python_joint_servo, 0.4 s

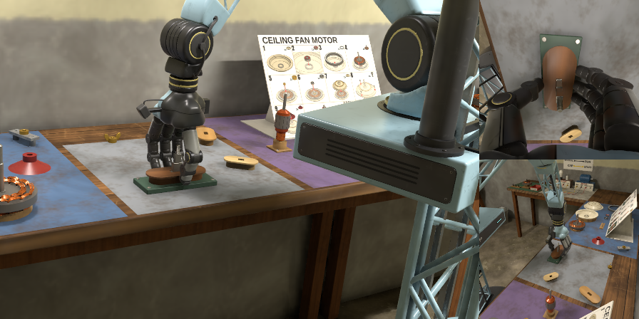R joints 21 47 48 130 107 -36 -80, 519 158 39, 3 -2 -100, 96 -28 3, 53, tips 0 -40 175, 30 36 178, 0 36 178, -30 36 178. Torso joints 522. Camera -452 1152 540, 59 -74 -32, -75 -65 10
arm.servo_j([0.370, 0.820, 0.843, 2.277, 1.874, -0.635, -1.389])
arm.gripper.move(0.053)
arm.move_thumb(0.000, -0.040, 0.175)
arm.move_index(0.030, 0.036, 0.178)
arm.move_middle(0.000, 0.036, 0.178)
arm.move_ring(-0.030, 0.036, 0.178)
torso.move(0.522)

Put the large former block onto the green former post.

arm.servo_j([0.428, 0.772, 0.914, 2.284, 1.957, -0.668, -1.478])
arm.gripper.move(0.055)
arm.move_thumb(0.000, -0.041, 0.175)
arm.move_index(0.030, 0.037, 0.178)
arm.move_middle(0.000, 0.037, 0.178)
arm.move_ring(-0.030, 0.037, 0.178)
